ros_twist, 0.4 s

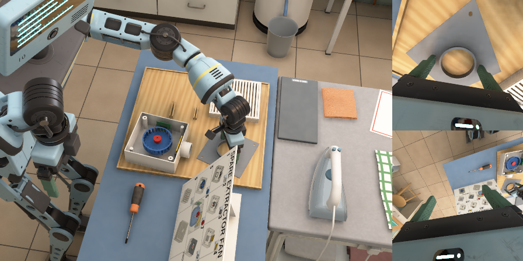R 329 -375 529, 0 0 -100, 0 100 0, 110. L 643 116 25, -1 1 -100, -48 88 1, 100. Base. Camera 686 -894 1434, -9 60 -80, 98 21 4

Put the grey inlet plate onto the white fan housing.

right_twist: {linear: {x: 0.000, y: 0.000, z: 0.000}, angular: {x: 0.00, y: 0.00, z: 0.00}}
right_gripper: {position: 0.110}
left_twist: {linear: {x: 0.000, y: 0.000, z: 0.000}, angular: {x: 0.00, y: 0.00, z: 0.00}}
left_gripper: {position: 0.072}
cmd_vel: {linear: {x: 0.000, y: 0.000}, angular: {z: 0.000}}
